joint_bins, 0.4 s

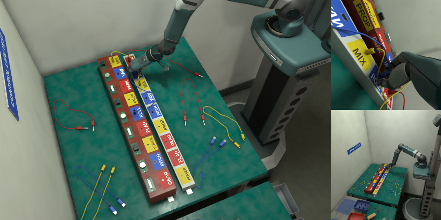R joints 24 68 95 -34 -33, 630 -261 56, 15 -43 -89, 99 4 15, 11, tips 15 29 124, 15 67 125, 7 44 70. Torso joints 783. Base. Camera 879 729 1226, -21 -51 -83, -92 38 0

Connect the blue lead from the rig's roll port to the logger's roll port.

127 124 132 128 128 51 128 126 128 128 127 128 128 128 134 128 128 128 128
